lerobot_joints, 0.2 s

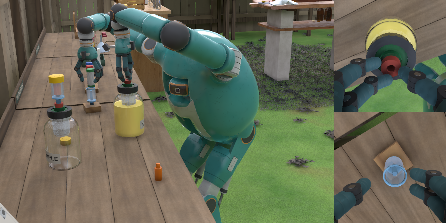R joints 70 109 -26 126 112 -93 -83, 376 -346 149, 0 0 -100, -64 77 0, 50, tips 0 -34 146, 12 33 146, -12 33 146. L joints 139 46 -72 103 -60 100 -51, 389 11 234, -5 6 -100, -78 -62 0, 14, tips 0 19 145, 12 -20 146, -12 -4 144. Torso joints 372. Base. Camera 1230 1408 657, -56 -76 -33, -80 60 -2
{"right_j1.pos": 70.1, "right_j2.pos": 108.7, "right_j3.pos": -25.7, "right_j4.pos": 126.0, "right_j5.pos": 112.4, "right_j6.pos": -92.8, "right_j7.pos": -83.4, "right_grip.pos": 39, "right_thumb_x.pos": 0.0, "right_thumb_y.pos": -33.8, "right_thumb_z.pos": 145.5, "right_index_x.pos": 11.5, "right_index_y.pos": 32.7, "right_index_z.pos": 146.2, "right_middle_x.pos": -11.5, "right_middle_y.pos": 33.0, "right_middle_z.pos": 146.4, "left_j1.pos": 138.6, "left_j2.pos": 46.0, "left_j3.pos": -72.3, "left_j4.pos": 102.6, "left_j5.pos": -60.2, "left_j6.pos": 100.2, "left_j7.pos": -51.1, "left_grip.pos": 11, "left_thumb_x.pos": 0.0, "left_thumb_y.pos": 19.1, "left_thumb_z.pos": 145.0, "left_index_x.pos": 11.5, "left_index_y.pos": -19.6, "left_index_z.pos": 146.4, "left_middle_x.pos": -11.5, "left_middle_y.pos": -4.0, "left_middle_z.pos": 144.4, "t1.pos": 371.7, "forward.pos": 0.0, "left.pos": 0.0, "turn_left.pos": 0.0}

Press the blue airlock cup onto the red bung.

{"right_j1.pos": 70.1, "right_j2.pos": 108.6, "right_j3.pos": -25.7, "right_j4.pos": 125.8, "right_j5.pos": 112.4, "right_j6.pos": -92.9, "right_j7.pos": -83.6, "right_grip.pos": 39, "right_thumb_x.pos": 0.0, "right_thumb_y.pos": -34.3, "right_thumb_z.pos": 145.5, "right_index_x.pos": 11.5, "right_index_y.pos": 32.9, "right_index_z.pos": 146.2, "right_middle_x.pos": -11.5, "right_middle_y.pos": 33.3, "right_middle_z.pos": 146.3, "left_j1.pos": 137.0, "left_j2.pos": 45.8, "left_j3.pos": -73.0, "left_j4.pos": 104.1, "left_j5.pos": -61.4, "left_j6.pos": 98.5, "left_j7.pos": -50.5, "left_grip.pos": 6, "left_thumb_x.pos": 0.0, "left_thumb_y.pos": 15.3, "left_thumb_z.pos": 145.9, "left_index_x.pos": 11.5, "left_index_y.pos": -15.8, "left_index_z.pos": 146.4, "left_middle_x.pos": -11.5, "left_middle_y.pos": -4.6, "left_middle_z.pos": 146.2, "t1.pos": 371.1, "forward.pos": 0.0, "left.pos": 0.0, "turn_left.pos": 0.0}
